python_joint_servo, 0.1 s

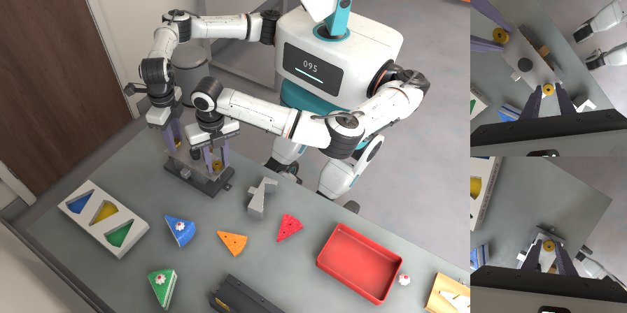R joints 102 33 -88 80 -82 100 109, 527 -188 91, 0 0 -100, -88 -48 0, 36. L joints 101 1 -85 65 -82 99 -46, 498 -31 92, 0 0 -100, -93 36 0, 36. Torso joints 213. Camera 833 434 832, -41 -47 -78, -72 70 -5
right.servo_j([1.779, 0.578, -1.533, 1.397, -1.424, 1.747, 1.903])
right.gripper.move(0.036)
left.servo_j([1.762, 0.024, -1.478, 1.138, -1.436, 1.736, -0.804])
left.gripper.move(0.036)
torso.move(0.213)

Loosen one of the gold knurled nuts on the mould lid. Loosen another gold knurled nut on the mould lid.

right.servo_j([1.789, 0.578, -1.548, 1.398, -1.416, 1.739, 2.400])
left.servo_j([1.752, 0.023, -1.461, 1.136, -1.451, 1.747, -1.301])
